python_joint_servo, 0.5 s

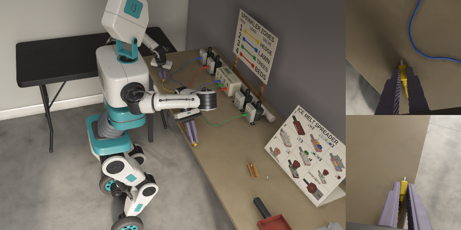R joints 103 30 -123 127 -99 98 -3, 341 -267 840, 9 -58 -81, -99 -14 0, 13. L joints 105 68 -120 132 -115 83 -61, 382 342 838, 22 27 -94, 78 -62 0, 13. Torso joints 315. Base. Camera -254 -1436 2070, 29 72 -63, 94 -34 4
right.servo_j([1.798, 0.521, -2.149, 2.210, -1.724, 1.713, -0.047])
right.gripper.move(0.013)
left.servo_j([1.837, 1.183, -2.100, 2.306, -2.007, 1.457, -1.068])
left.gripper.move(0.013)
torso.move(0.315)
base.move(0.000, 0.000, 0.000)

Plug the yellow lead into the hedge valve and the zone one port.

right.servo_j([1.936, 0.494, -2.062, 2.203, -1.669, 1.739, -0.299])
right.gripper.move(0.007)
left.servo_j([1.934, 1.147, -2.005, 2.249, -1.860, 1.498, -1.273])
left.gripper.move(0.007)
torso.move(0.314)
